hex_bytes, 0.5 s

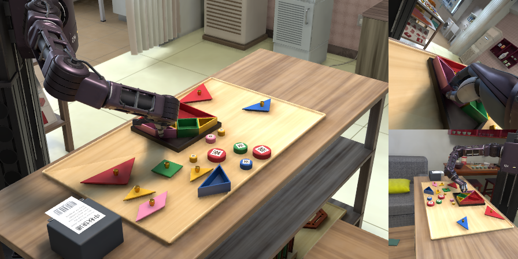R -106 801 1357, -3 97 25, -10 -25 96, 3, tips 12 33 105, 19 49 105, 5 49 106, -9 36 47, -19 36 42. Base. Camera 838, -1 51 86, 100 1 0

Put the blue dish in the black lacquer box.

7977BA65E8297C8903C9A8117BF7FE80D80F8007FE81E7FC8037ED8508087DC84B800800800
